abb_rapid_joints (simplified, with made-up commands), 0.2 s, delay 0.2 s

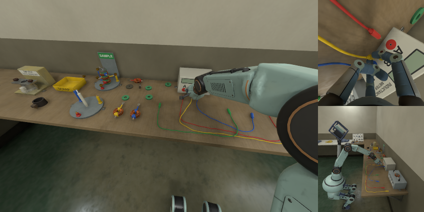R joints -11 13 94 -22 21 26, 656 98 854, 64 3 -76, 76 2 64, 18, tips 0 28 102, 12 4 142, -11 2 142. Torso joints 34. Base. Camera 100 223 1279, 70 11 -70, 15 -99 0
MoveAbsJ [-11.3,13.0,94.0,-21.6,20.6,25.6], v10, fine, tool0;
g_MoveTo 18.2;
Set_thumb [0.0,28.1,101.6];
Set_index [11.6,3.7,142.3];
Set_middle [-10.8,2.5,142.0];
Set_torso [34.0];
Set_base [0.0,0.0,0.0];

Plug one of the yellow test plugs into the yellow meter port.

MoveAbsJ [-11.0,14.7,91.4,-20.0,21.3,23.7], v60, fine, tool0;
g_MoveTo 3.4;
Set_thumb [0.0,27.9,101.8];
Set_index [-2.2,1.0,134.9];
Set_middle [2.8,0.9,134.5];
Set_base [0.1,0.0,0.0];
